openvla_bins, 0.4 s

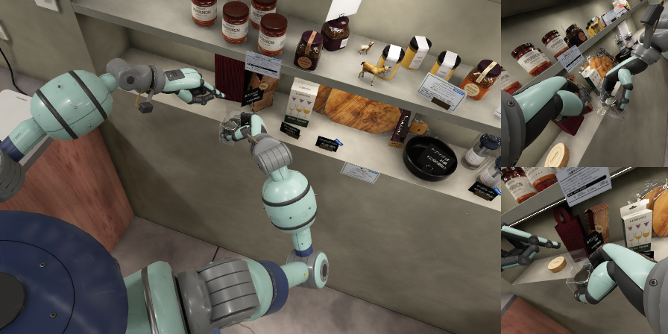R -56 -104 994, -76 -1 65, 45 -71 53, 36, tips 15 20 124, 21 71 125, 4 72 125, -13 74 122. L -128 -162 951, 25 42 87, -84 54 -3, 0, tips 33 -78 94, 28 -106 124, 5 -40 64, -10 -38 59. Camera 863, 7 -56 -82

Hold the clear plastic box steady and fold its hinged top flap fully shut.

112 127 129 129 125 125 57 127 128 128 128 128 128 128 128 128 128 127 128 127 128 127 127 128 131 0 128 128 128 128 128 128 128 128 128 128 128 128
